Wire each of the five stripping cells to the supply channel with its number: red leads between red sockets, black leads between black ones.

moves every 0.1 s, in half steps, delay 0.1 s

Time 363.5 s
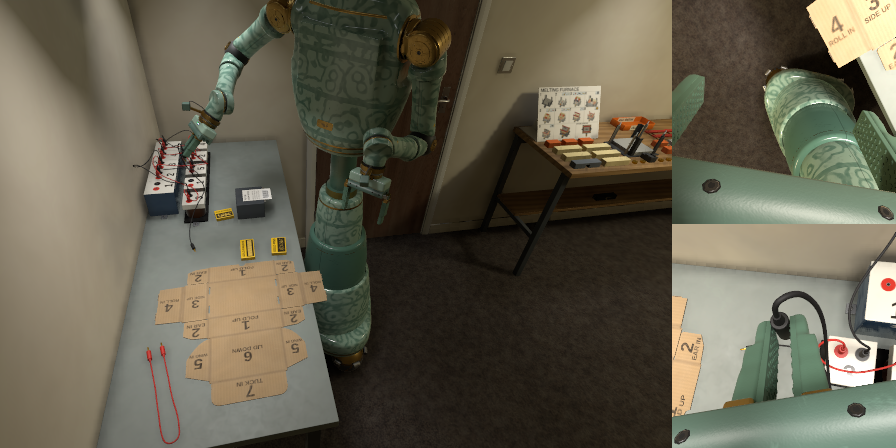C539 R381679554440572465448498586011e416619641 L532680483490598484416500554110e581650545

R468594598498520501500
R465588603497520500500
R463582604497518500500
R465582606500518500500e526510513
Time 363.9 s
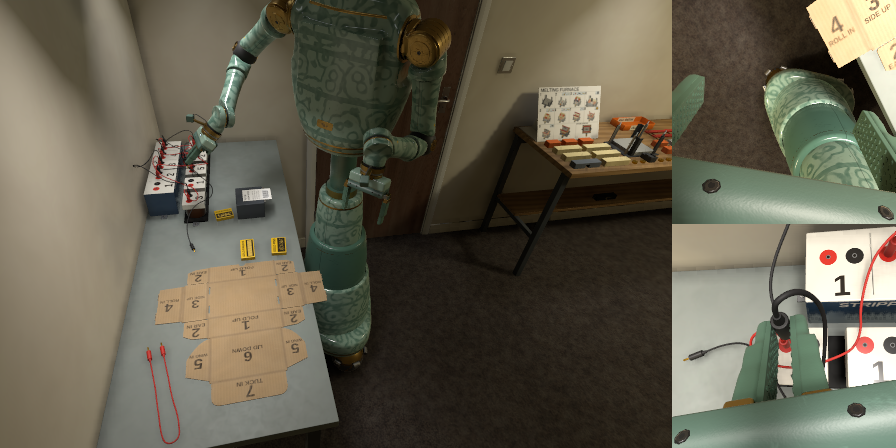C539 R374699575436571473461500592011e423619648 L532680483490598484416500554110e581650545

R463582604501518502500e527520504
R465588600500520500500e532534489
R468590588498520501500e535548474
R480578558498514501500
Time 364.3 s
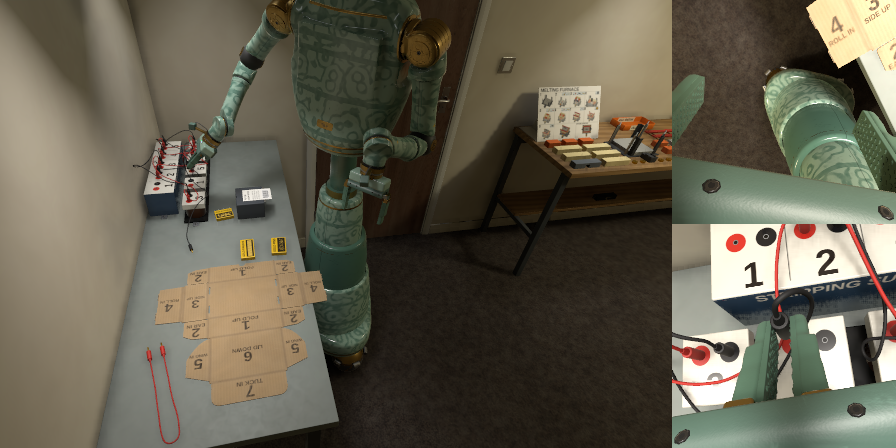C539 R366717597432571481473500596011e429623649 L532680483490598484416500554110e581650545

R493558526500508500500
R498530507
hold
R499500498
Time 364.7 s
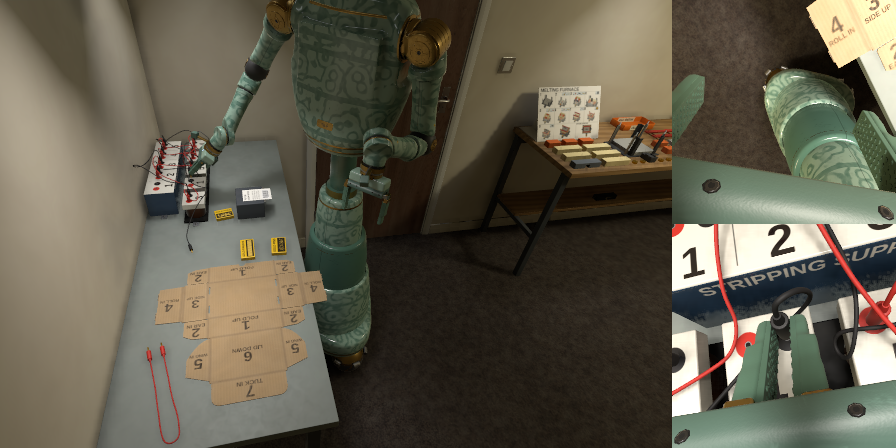C539 R364728603431571485478500598011e434632643 L532680482490598484416500554110e581649545

hold
R499500498
R499506496
R498512494
